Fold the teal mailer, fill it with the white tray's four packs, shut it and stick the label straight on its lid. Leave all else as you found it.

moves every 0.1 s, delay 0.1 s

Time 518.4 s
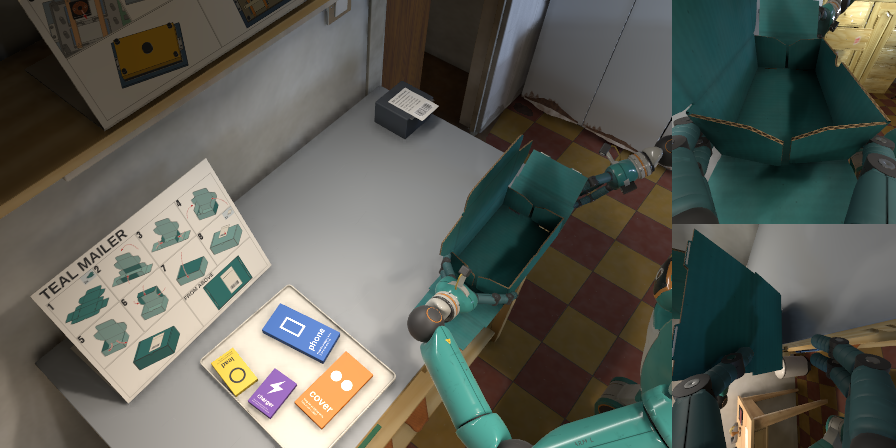C553 R636777475413544478533586540064t500457645i512538647m488537647e754718489 L575784427562534571575501434126t500586638i512417640m488421643e571764318

R489492494501499498500t500500501 Lt500495502i500502501m500509503
R487490493502499498500t500501501 Li500501501m500508503
R489491494502500498500 Lt500496503m500507503
R490492495501500498500t500501500 Lt500494504i500503502m500508504
R489493495501499498500i500499500m500499500 Lt500491505i500505503m500511504
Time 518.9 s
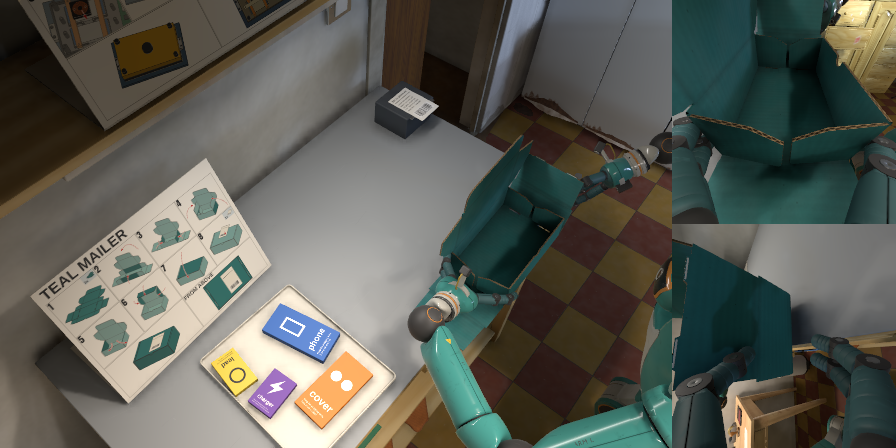C553 R631773472414547478535584542061t500459646i512538647m488537647e745709494 L575784427562535571575501434126t500587637i512417640m488421643e571764318

R488494495502499498500t500503499i500496499m500496499 Lt500492504i500504502m500510504
R486495495502499497500t500501500i500499500m500499500 Lt500494503
R488496496t500499500 Lt500495503i500503502m500508503
R494498498501499499500m500502500 Lm500507503
Rt500495501m500501500 Li500504502
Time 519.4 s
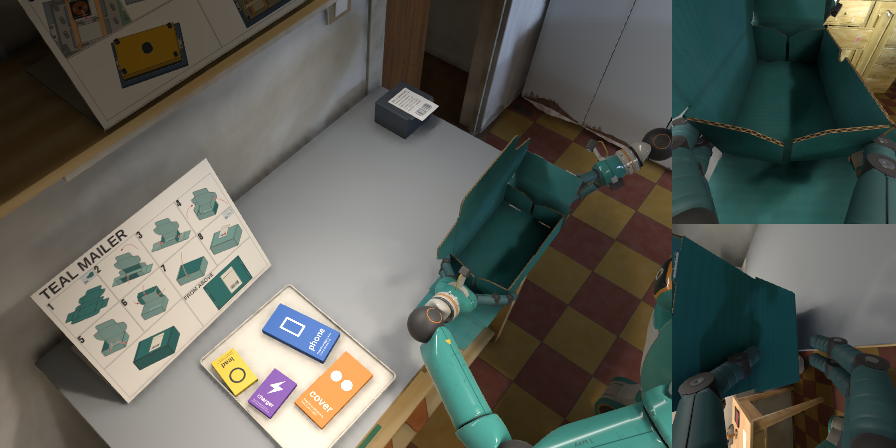C553 R625770470416550479538581544053t500465645i512536646m488536647e735699496 L575784427561535571575501434126t500587637i512416640m488421643e571764318

hold
R498501499t500494501 Li500504502m500506503
R500505500t500493501i500501500 Lt500495503i500503502
R504514502500500500500t500493501
R508521504499500501500t500493501m500501500 Lm500506503
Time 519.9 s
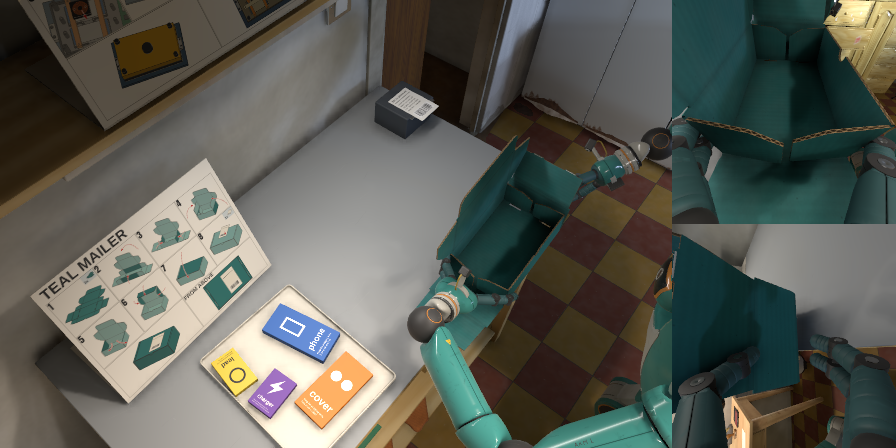C553 R625770470416551478538581545056t500464645i512537647m488537647e734699497 L575784427561535571575501434126t500588637i512416639m488420643e571764318

R509524504499500501500t500494500 Li500502501m500505502
R509522503499501502500t500494500i500501500m500502500 Lt500496503m500504502
R507517503498501503500 Lt500497502i500501500m500503501
R507514502497501503500t500497500i500501500m500501500 Li500499500m500502501
R508513502497502504500i500502500m500501500 Lt500497501m500501500
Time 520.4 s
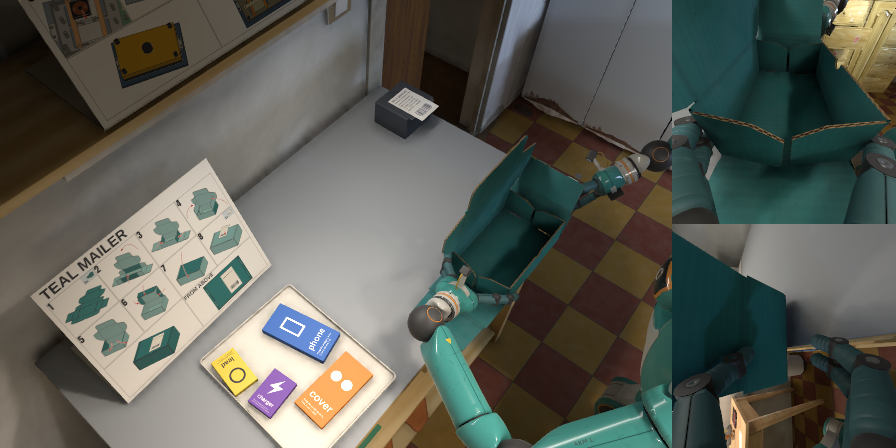C553 R629781472415547478535584542063t500458646i512537647m488538647e742715495 L576784427562535570575501434126t500588637i512417640m488420643e571764318

R508512501496502505500m500501500e524539484 Lt500498501m500499500
R510511502495502506500t500499500e526542479 Li500499499
R510510503494503507500i500502500m500501500 Lt500497502i500502501m500501501
R511513506493504508500m500501500 Li500503501m500503501
R513515510492505509500t500500499
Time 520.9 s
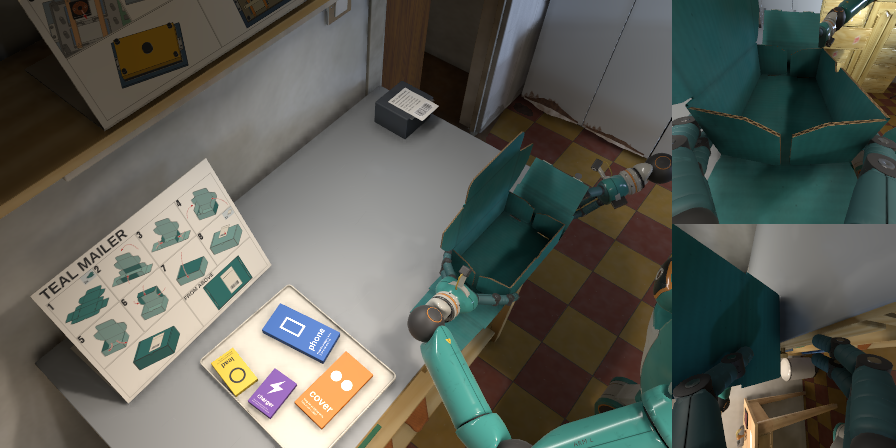C553 R634787473410536478528590533065t500457646i512539646m488539647e756737485 L576784427562535570575500434126t500588637i512415639m488418642e571765318

R515511513494504508500t500501500 Li500503502
R515502515t500502500 Lm500502501
R514494516500501501500 Lt500496502i500504502
R513490516501501499500
R506486509502500497500t500501500 Lt500497502
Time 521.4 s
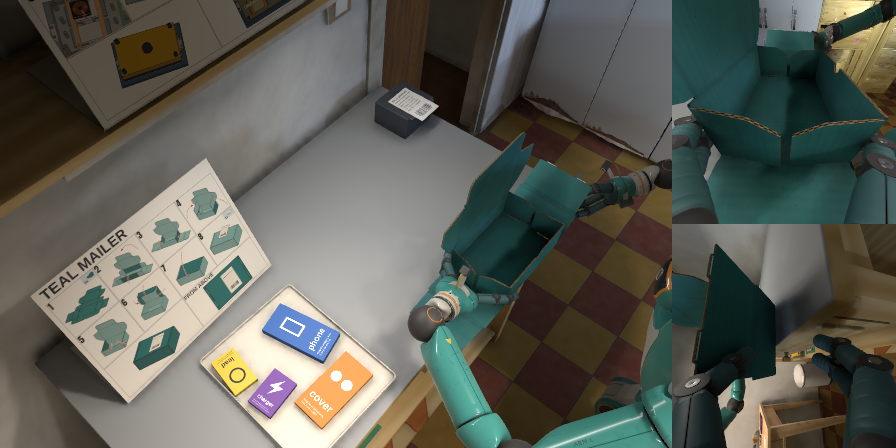C553 R641789480405525480520595524064t500458645i512540646m488539646e765752471 L576784427562535571575501434126t500588637i512416640m488418642e571764318

R496480498504498496500i500499500m500499500 Li500502501
R490477491505497494500t500502500i500498500m500498500 Lt500497502i500504502
R487477488506496493500t500506500i500495500m500495500 Li500503502
R486480487506496493500t500509499i500493499m500493499 Li500502501m500501500
R486483486506496493500t500499500i500500501m500501500 Lt500497502i500501501
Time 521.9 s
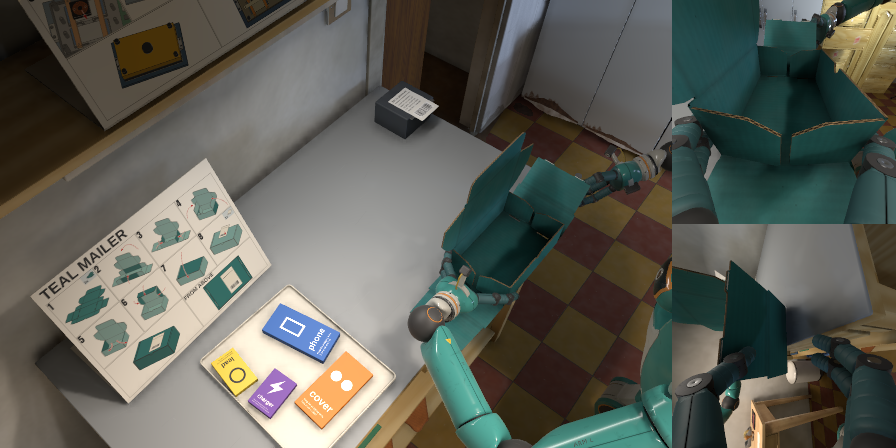C553 R640779479409535479527591532060t500461646i512538646m488538647e763733481 L576784427562535571575501434126t500588637i512417640m488418642e571765318

R488486488505497494500t500496500i500502500m500503500 Lt500498502m500499500
R490491491503499496500 Li500501500
R492495493502499497500t500496500 Lt500498501i500501500
R493496494t500497500 Lt500498501i500500499
R492496493501499499500t500497500 Li500499499
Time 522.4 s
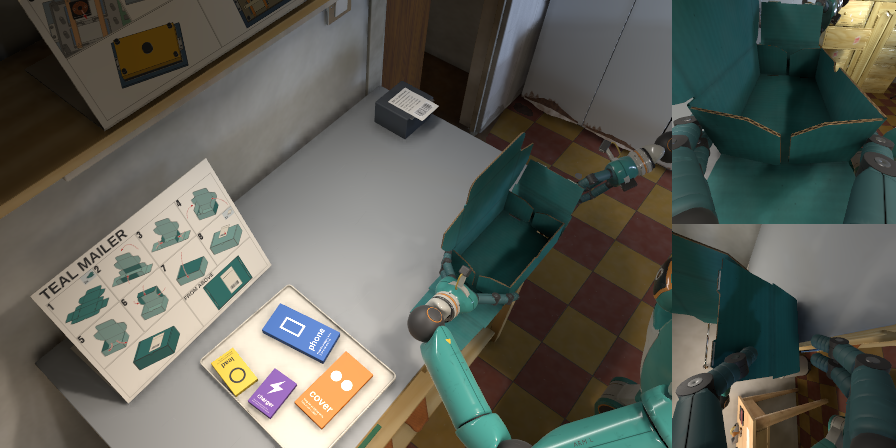C553 R634773473414545479534585541059t500461645i512538646m488538646e751712491 L576784427562535571575500434126t500588638i512416640m488417641e571764318

R492497494501499498500t500499500m500499500 Lt500499500m500501500
R491497495t500504500i500497500m500497500 Li500499500
R491497496501499498500t500508500i500494500m500494500
R491497496502499498500t500509499 Lt500498502i500503502m500504502
R490497496502499498500t500498500i500501500m500501500 Lt500495503i500507504m500507503
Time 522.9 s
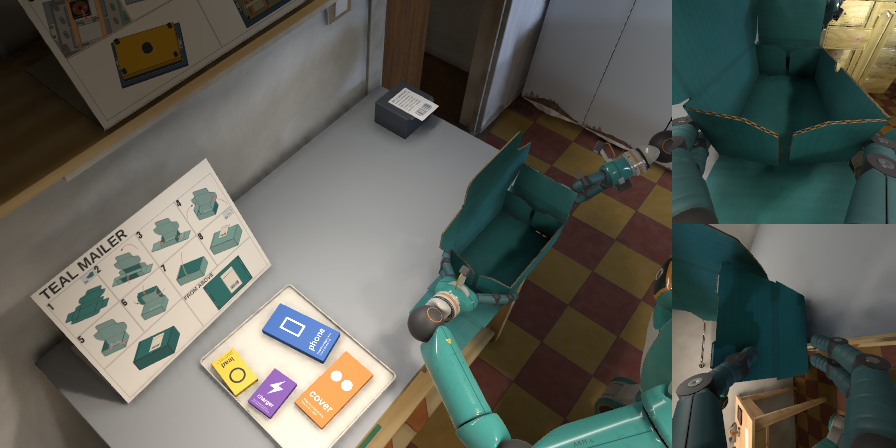C553 R629771470415548478536583543055t500464645i512536646m488536646e742704495 L575784427562535571575500434126t500588637i512413638m488416641e571765318

R491499496501499498500t500493501 Lt500492504i500510505m500510504
R495500499501500498500t500491501 Lt500494504i500508504m500508504
Rt500493501 Lt500497502i500503502m500505503
R500500500500500500500 Li500501501m500503502
Lt500498501i500499500m500502501
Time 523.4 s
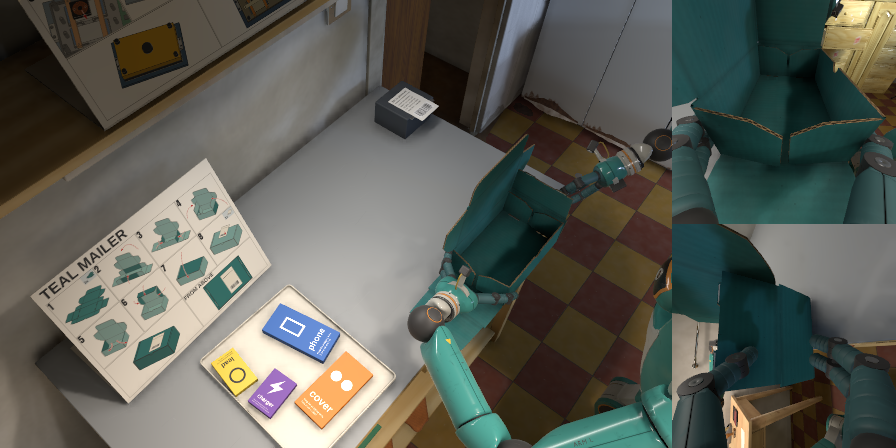C553 R626770469417551478538581545057t500462645i512536646m488536646e734698496 L575784427562535571575501434126t500587638i512418641m488419642e571764318

Lt500499501m500501501
R498499499t500496500i500503500m500503500 Li500498499m500500499
R491498494498501502500 Lt500499500
R485498489496501503500t500494500i500504500m500504500 Lt500499500i500498499m500500499
R483498487496501504500i500503500 Li500499499m500499500
